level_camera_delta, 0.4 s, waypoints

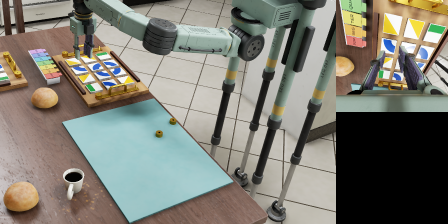R -226 890 1554, -1 100 0, 74 1 67, 34. Base. Camera 986, 7 59 81, 99 -11 0

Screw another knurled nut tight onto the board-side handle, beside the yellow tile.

R585500402500446499500 B500500500
